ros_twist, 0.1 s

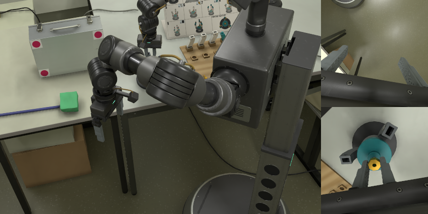R 581 -254 146, 0 0 -100, 95 33 0, 24. L 359 456 483, 0 0 -100, 0 100 0, 110. Base. Camera -198 1213 1494, 31 -63 -71, -91 -42 -3

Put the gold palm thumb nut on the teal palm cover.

right_twist: {linear: {x: 0.002, y: 0.001, z: -0.013}, angular: {x: 0.00, y: 0.00, z: 0.00}}
right_gripper: {position: 0.000}
left_twist: {linear: {x: 0.000, y: 0.000, z: 0.000}, angular: {x: 0.00, y: 0.00, z: 0.00}}
left_gripper: {position: 0.110}
cmd_vel: {linear: {x: 0.000, y: 0.000}, angular: {z: 0.00}}
